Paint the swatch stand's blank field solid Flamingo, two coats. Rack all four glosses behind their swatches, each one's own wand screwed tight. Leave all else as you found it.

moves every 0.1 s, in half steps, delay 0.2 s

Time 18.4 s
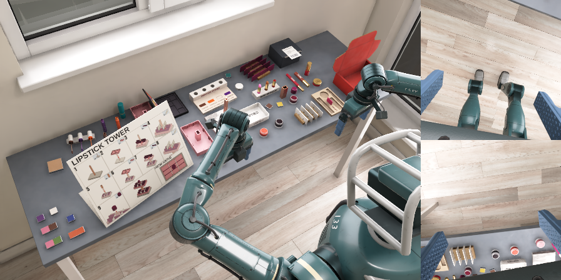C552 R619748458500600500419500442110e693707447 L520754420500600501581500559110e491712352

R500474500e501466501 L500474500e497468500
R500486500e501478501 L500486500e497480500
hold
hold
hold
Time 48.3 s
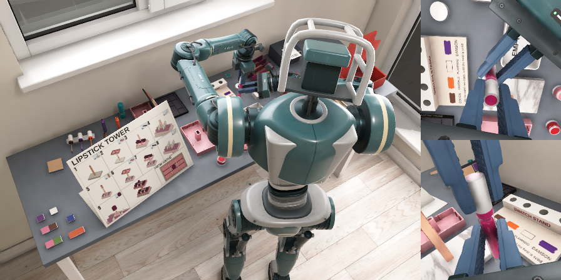C552 R536808552405529505505500600016e643760507 L539792553500600500538501407016e483721506

L499496507
hold
L499498501
L499496504
L499494504
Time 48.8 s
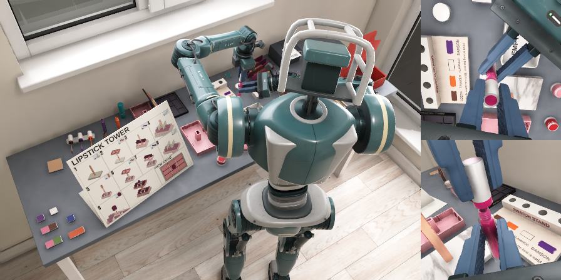C552 R536807553405529505505500600016e643759508 L539791554500600499537500407016e483720506

hold
L500494503
hold
hold
L499496504
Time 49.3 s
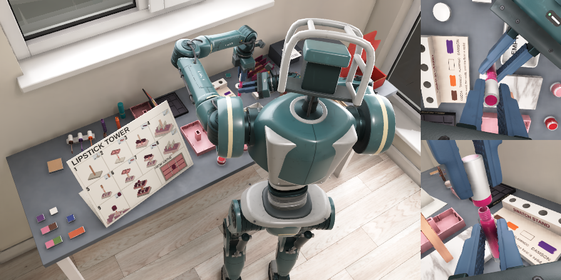C552 R536807553405529505505500600016e643759508 L539790554500600499537500407016e483720506

L499494504
hold
L500494503
hold
L499496504
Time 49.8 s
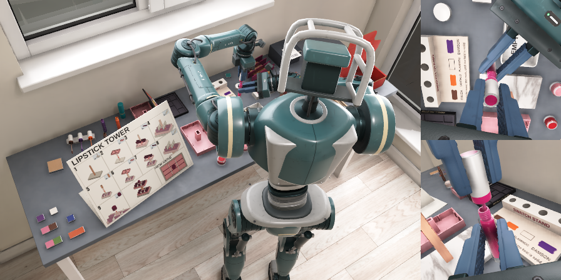C552 R536807553405529505505500600016e643759508 L539790554500600499537500407016e483719506

L499496504
L499494504
hold
L500494503
hold
L499496504
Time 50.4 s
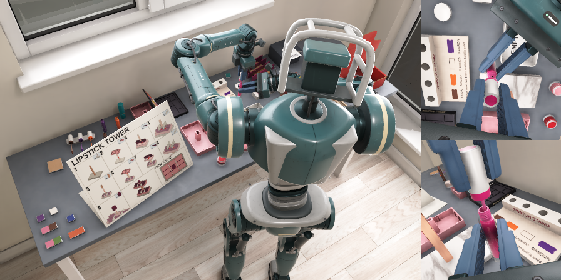C552 R536807553405529505505500600016e643759508 L539789554500600499537499407016e483719506

L500494503
L500486500
L501474496
L503462497
L500454500501502499500
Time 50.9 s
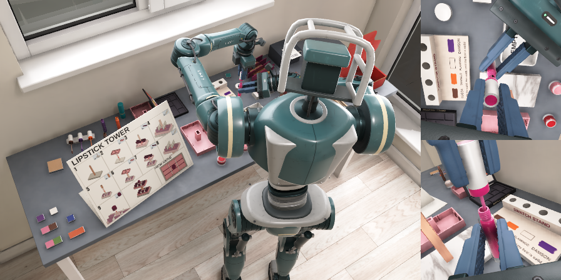C552 R536808552405529505505500600016e643759508 L539787553500600500537500407016e483717505

L496450504501506499500
L487460510500516500500
L473504522497536500500
L457550533497556500500
L447576538499566499500
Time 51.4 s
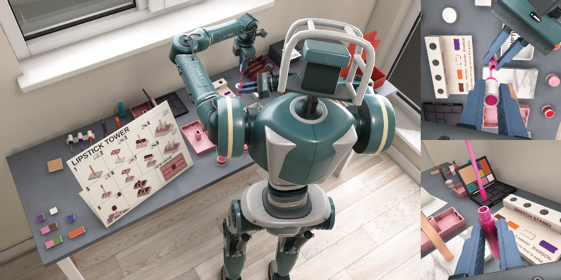C552 R536808552405529505505500600016e643759508 L537776555500600501529501404016e482714504

L445580536500572497500
L447580532501574499500
L448578528501574499500
L451574522501572499500
L454568519503572500500
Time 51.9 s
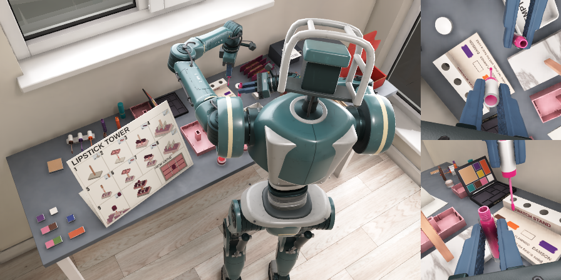C552 R536808552405529505505500600016e643759508 L523796564500600499467499406016e480727505

L461562515503568500500
L469556509503558500500
L480550506501538501500
L489544503500520500500
L497526500500508500500
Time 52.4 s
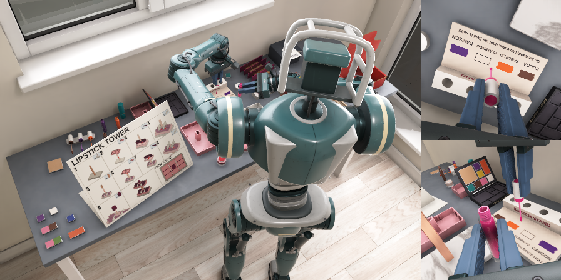C552 R536808552405529505505500600016e643759508 L513813568500600500420500440016e480736504

hold
L501500499
hold
L501500501
L506498503
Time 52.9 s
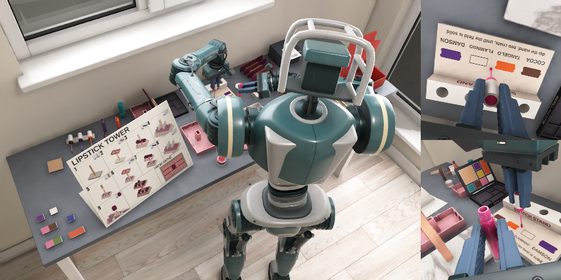C552 R536808552405529505505500600016e643759508 L512818568500600500417500444016e481738504

L507498504
L506502503
L501506501
L500508500
L500510500
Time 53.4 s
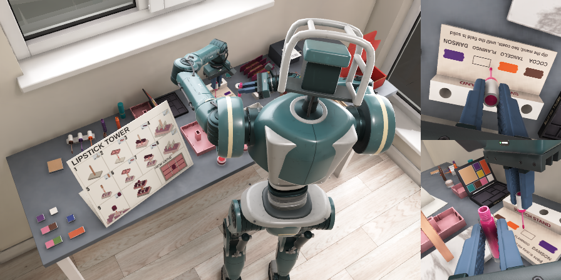C552 R536808552405529505505500600016e643759508 L513818569500600500417500444016e482739505

hold
hold
L504510504
L510508507501502499500
L511508508
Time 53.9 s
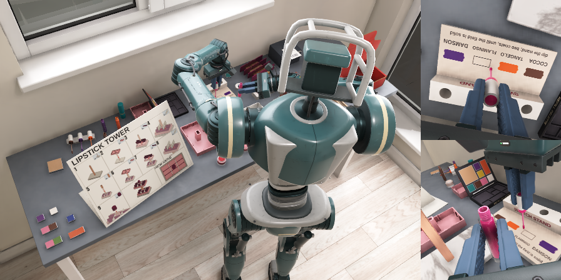C552 R536808552405529505505500600016e643759508 L513818569499600500417499444016e483739505

L511508508
L510508507503500497500
L511508505
L513508507
L513508507
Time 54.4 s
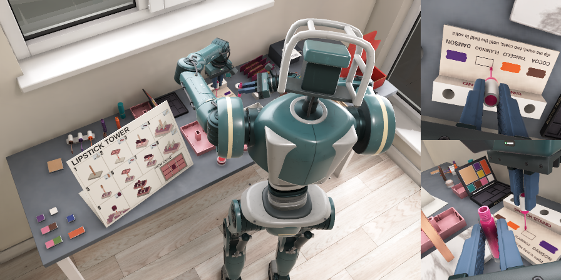C552 R536808552405529505505500600016e643759508 L514818570498600499417498445016e485739506

L511508505
L511508505
L511508505
L513508507
L513508507
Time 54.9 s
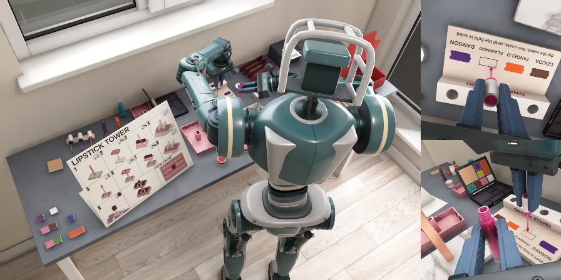C552 R536808552405529505505500600016e643759508 L516818571498600499417498445016e487739506

L511508505
L511508505
L511508505
L511508505
L511508505
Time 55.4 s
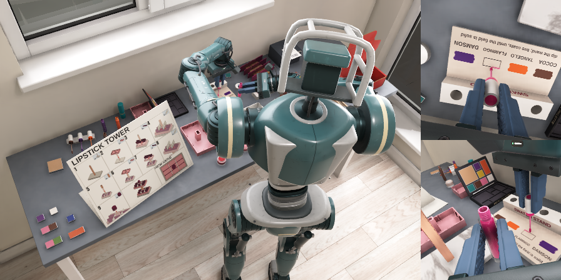C552 R536808552405529505505500600016e643759508 L517818572498600499417498445016e489740507

L514508505
L514508505
L511508505
L511508505
L511508505
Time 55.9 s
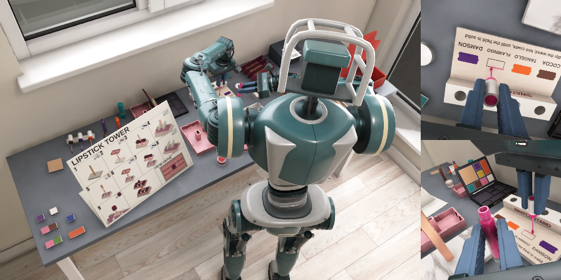C552 R536808552405529505505500600016e643759508 L518818572498600499417498445016e491740507

L514508505
L514508505
L513508504
L511508505
L511508505
